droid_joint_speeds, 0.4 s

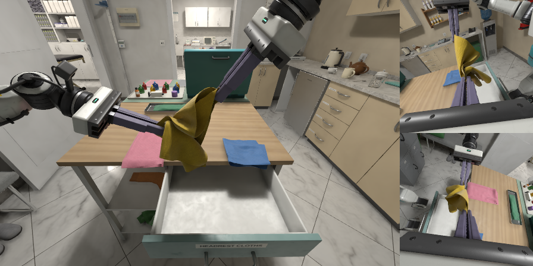R joints 125 35 -93 86 -53 75 -39, 497 -48 1138, 20 53 -82, 97 0 24, 3. L joints 95 61 -85 97 -33 57 -71, 489 104 1048, 8 -91 -42, -99 -1 -17, 5. Torso joints 270. Base. Head 0 34. Camera 159 0 1258, 83 0 -56, 0 -100 0

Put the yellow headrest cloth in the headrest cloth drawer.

[0.00, 0.00, 0.00, 0.00, 0.00, 0.00, 0.00, 1.00, -0.01, 0.00, 0.00, 0.00, 0.00, -0.01, -0.01, 0.73, 0.000, 0.000, 0.000, 0.000, 0.00, 0.00]
